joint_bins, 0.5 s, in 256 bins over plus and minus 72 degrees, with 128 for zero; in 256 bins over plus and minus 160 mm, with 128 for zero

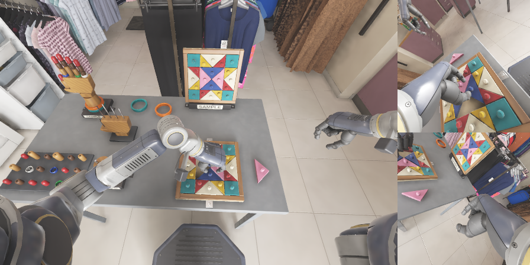R joints 96 73 -82 100 95 -70 -35, 412 -389 152, 0 0 -100, 82 57 0, 15, tips 15 26 124, 15 68 125, 7 44 75, -10 40 66, -21 39 60. L joints 33 39 -80 106 59 -76 -29, 342 -36 54, 0 0 -100, -1 100 0, 15, tips 15 -26 124, 15 -69 125, 7 -42 72, -10 -40 65, -21 -38 58. Torso joints 528. Base. Head 2 55. Camera 105 1 618, 57 2 -82, 3 -100 0

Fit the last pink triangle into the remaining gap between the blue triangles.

128 128 128 128 128 128 128 39 128 128 128 128 128 128 128 128 128 128 128 128 128 128 128 88 141 142 113 117 136 160 37 128 128 128 128 128 128 128 128 129 128 128 128 128 128 128 128 128 128 128 128 128
